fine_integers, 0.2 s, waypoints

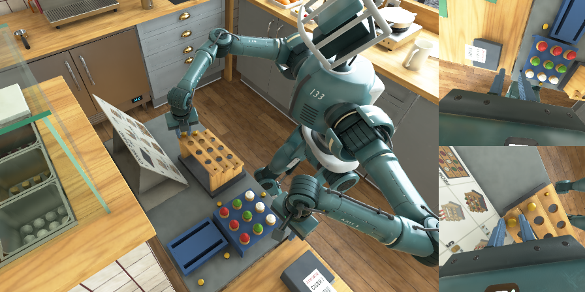R 542 -92 161, 1 -17 -99, -100 -7 0, 29. L 328 390 217, 1 0 -100, 41 -91 0, 29. Base. Camera 574 653 966, -14 -62 -77, -97 24 -1
54157,-9204,16059,22068,-20609,1900,2913,32779,38958,21658,30712,6512,96,2881,0,0,0

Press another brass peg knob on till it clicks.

54154,-9208,16165,22083,-20617,1906,3040,32766,38956,21671,30712,6513,99,2881,10,4,-3
